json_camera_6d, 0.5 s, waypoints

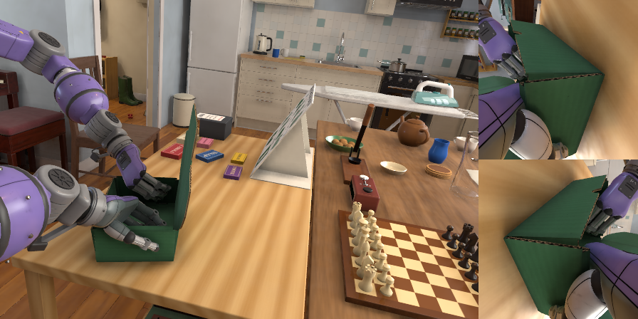R -167 164 667, 72 66 23, -6 -27 96, 12, tips 12 35 122, 20 63 124, 4 60 124, -13 60 122. L -199 85 870, 69 56 45, -19 -46 87, 4, tips 13 -36 123, 20 -55 123, 4 -55 124, -13 -55 122. Base. Camera 1230, 11 -92 -36
{"right": {"position": [-0.167, 0.164, 0.667], "rotation": [-0.691, 0.708, 0.149, -0.064, -0.265, 0.962], "gripper": 0.012, "thumb": [0.012, 0.035, 0.122], "index": [0.020, 0.063, 0.124], "middle": [0.004, 0.060, 0.124], "ring": [-0.013, 0.060, 0.122]}, "left": {"position": [-0.199, 0.085, 0.870], "rotation": [-0.694, 0.689, 0.207, -0.193, -0.456, 0.869], "gripper": 0.004, "thumb": [0.013, -0.036, 0.123], "index": [0.020, -0.055, 0.123], "middle": [0.004, -0.055, 0.124], "ring": [-0.013, -0.055, 0.122]}, "base": [0.000, 0.000, 0.000]}

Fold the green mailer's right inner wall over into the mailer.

{"right": {"position": [-0.167, 0.165, 0.671], "rotation": [-0.685, 0.713, 0.152, -0.061, -0.264, 0.963], "gripper": 0.000, "thumb": [0.016, 0.062, 0.110], "index": [0.020, 0.047, 0.118], "middle": [0.005, 0.052, 0.120], "ring": [-0.012, 0.060, 0.122]}, "left": {"position": [-0.200, 0.092, 0.868], "rotation": [-0.695, 0.696, 0.181, -0.057, -0.305, 0.951], "gripper": 0.000, "thumb": [0.014, -0.053, 0.117], "index": [0.021, -0.056, 0.124], "middle": [0.004, -0.051, 0.122], "ring": [-0.013, -0.052, 0.120]}, "base": [0.000, 0.000, 0.000]}
